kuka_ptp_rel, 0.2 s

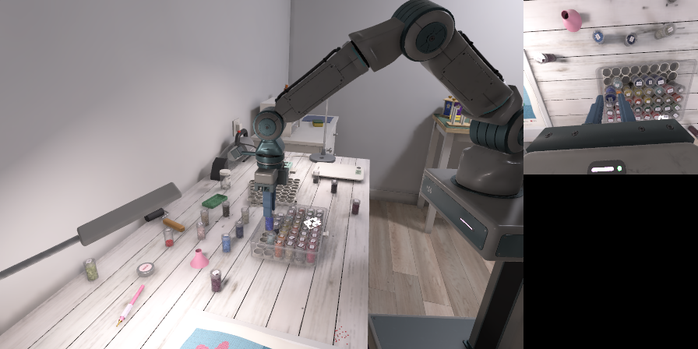R joints -24 50 -25 85 25 51 5, 644 88 891, 0 0 -100, -23 -97 0, 26. Torso joints 542. Base. Camera 629 805 1276, 4 -93 -37, -100 -5 0

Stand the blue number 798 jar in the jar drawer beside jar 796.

PTP_REL {A1 3.97, A2 -1.94, A3 0.39, A4 3.98, A5 -0.33, A6 -2.15, A7 -4.75}
GRIP(22.2)
